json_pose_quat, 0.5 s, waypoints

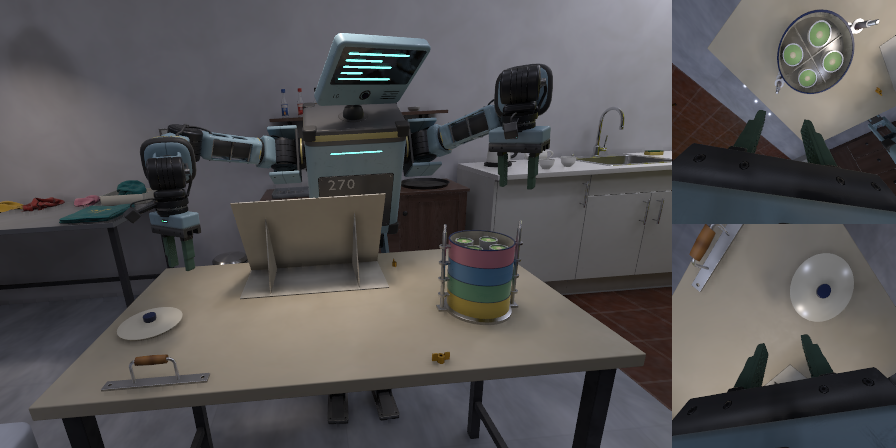R 550 -461 985, 3 -2 -100, -53 -85 0, 47. L 555 321 1129, -9 12 -99, -79 -61 0, 50. Base. Camera 1327 -128 1287, -96 4 -29, 6 100 -5
{"right": {"position": [0.550, -0.461, 0.985], "rotation": [0.004, 0.961, -0.278, 0.014], "gripper": 0.047}, "left": {"position": [0.555, 0.321, 1.129], "rotation": [0.033, -0.896, 0.439, 0.064], "gripper": 0.050}, "base": [0.000, 0.000, 0.000]}

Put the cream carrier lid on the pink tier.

{"right": {"position": [0.541, -0.568, 0.901], "rotation": [-0.001, 0.869, -0.495, -0.006]}, "left": {"position": [0.555, 0.321, 1.128]}}
